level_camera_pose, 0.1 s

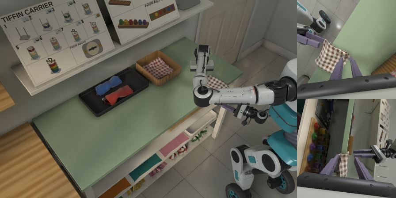R 433 1161 1066, -83 0 56, 0 -100 0, 64. L 322 1099 1150, 10 99 12, -99 10 8, 26. Base. Camera 1942, 0 74 67, 100 0 0
R608790516417500556500400500064 L580775538510599512401510508026 B500500500

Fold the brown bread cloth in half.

L581776538509599509403506522028
